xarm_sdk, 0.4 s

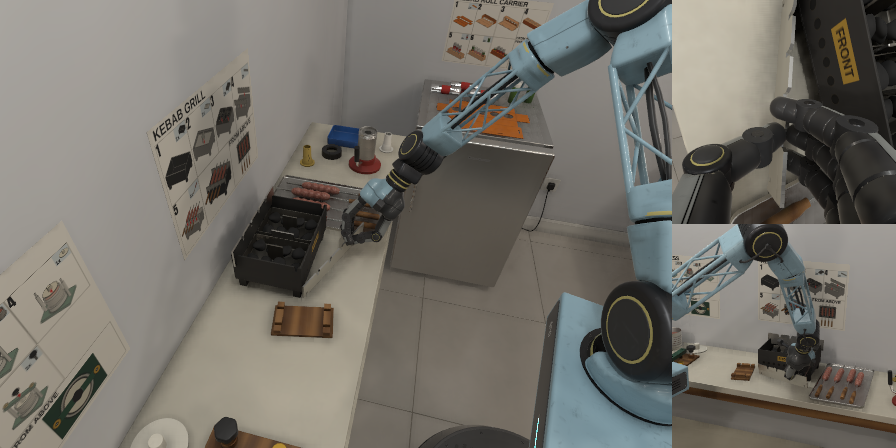R 640 -231 921, 40 41 -82, 91 -8 40, 0, tips 0 -10 175, 30 -4 173, 0 11 178, -30 7 177. Base. Camera 350 505 1658, 31 -68 -66, -89 -45 4
arm.set_servo_cartesian([639.8, -231.5, 920.6, 154.0, -24.2, 96.3])
arm.set_gripper_position(0)
arm.move_thumb(0.0, -10.0, 175.2)
arm.move_index(30.3, -4.2, 172.7)
arm.move_middle(0.0, 11.0, 178.5)
arm.move_ring(-30.3, 6.5, 176.9)
base.move(0.0, 0.0, 0.0)

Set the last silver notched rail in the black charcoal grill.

arm.set_servo_cartesian([620.9, -233.6, 908.5, 152.5, -27.5, 91.1])
arm.set_gripper_position(2)
arm.move_thumb(0.0, 3.7, 169.4)
arm.move_index(30.3, -3.8, 172.7)
arm.move_middle(0.0, -14.5, 163.8)
arm.move_ring(-30.3, -0.5, 173.9)
base.move(-0.2, 0.0, 0.0)
